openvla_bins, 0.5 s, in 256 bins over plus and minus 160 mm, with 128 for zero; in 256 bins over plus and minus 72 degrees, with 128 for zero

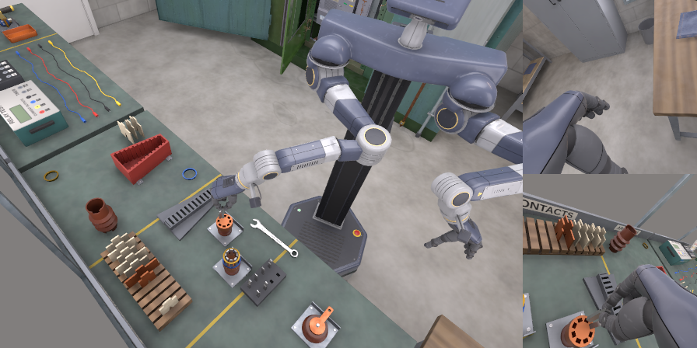R -124 107 1009, -13 62 78, -99 -8 -11, 0, tips 15 38 124, 16 54 126, 7 45 63, -10 43 56, -22 42 51. L 534 215 896, -15 67 72, -97 -23 1, 96, tips 15 12 123, 21 -106 124, 4 -106 125, -13 -107 122, -28 -104 102. Base. Camera 1051, 6 -62 -78

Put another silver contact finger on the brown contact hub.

114 136 158 128 132 133 0 128 128 128 128 128 128 128 128 128 128 128 128 128 128 128 128 128 128 128 128 128 255 128 128 128 128 128 128 128 128 128 128 128 128 128 128 128 128 128 128
